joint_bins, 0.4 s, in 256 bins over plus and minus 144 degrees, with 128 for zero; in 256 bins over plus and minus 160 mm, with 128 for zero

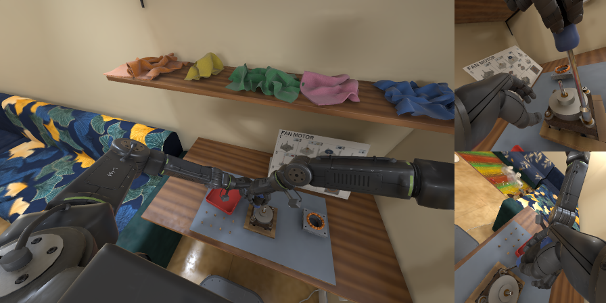R joints 95 27 -118 107 108 -34 -27, 400 7 244, -8 -7 -99, -8 100 -6, 20, tips 13 22 104, 20 53 105, 5 56 105, -8 36 46, -18 35 43. L joints 69 39 -114 92 48 5 40, 479 36 138, -3 -45 -89, -64 70 -33, 26, tips 12 -20 104, 20 -59 106, 5 -58 105, -8 -34 55, -18 -33 50. Torso joints 841. Base. Camera 130 26 753, 66 23 -71, 33 -94 0

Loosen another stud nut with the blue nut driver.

124 122 134 117 136 107 97 15 128 128 128 128 128 128 128 128 128 128 128 128 128 128 128 128 128 128 128 128 128 128 82 128 128 128 128 128 128 128 128 128 128 128 128 128 128 128 127 128 128 128
